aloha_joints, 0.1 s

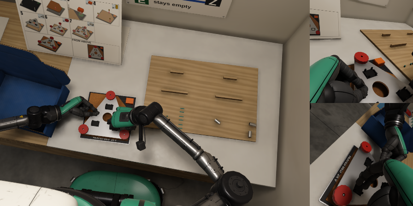R joints 45 54 -66 113 85 -57 -44, 355 -89 71, 1 0 -100, 0 100 0, 41, tips 15 19 124, 23 75 126, 7 75 125, -10 40 66, -22 39 59. L joints 57 55 -99 103 -6 2 128, 401 36 43, -19 -77 -61, -97 24 -1, 0, tips 16 -50 122, 17 -56 127, 6 -45 63, -10 -43 56, -22 -42 51. Torso joints 365. Base. Camera 124 -239 1146, 30 4 -95, 12 -99 0
[0.990, 0.955, -1.725, 1.795, -0.098, 0.033, 2.236, 0.00, 0.016, -0.050, 0.122, 0.017, -0.056, 0.127, 0.006, -0.045, 0.063, -0.010, -0.043, 0.056, -0.022, -0.042, 0.051, 0.777, 0.941, -1.153, 1.964, 1.479, -0.990, -0.775, 0.43, 0.015, 0.019, 0.124, 0.023, 0.075, 0.126, 0.007, 0.075, 0.125, -0.010, 0.040, 0.066, -0.022, 0.039, 0.059, 0.365, 0.000, 0.000, 0.000]

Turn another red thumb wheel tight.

[0.987, 0.944, -1.739, 1.777, -0.099, 0.029, 2.235, 0.00, 0.021, -0.084, 0.100, 0.026, -0.009, 0.096, 0.006, -0.045, 0.062, -0.010, -0.043, 0.055, -0.022, -0.042, 0.051, 0.853, 0.819, -1.143, 1.829, 1.544, -1.097, -0.880, 0.46, 0.015, 0.017, 0.124, 0.023, 0.076, 0.126, 0.007, 0.076, 0.125, -0.010, 0.040, 0.066, -0.021, 0.039, 0.059, 0.365, 0.000, 0.000, 0.000]
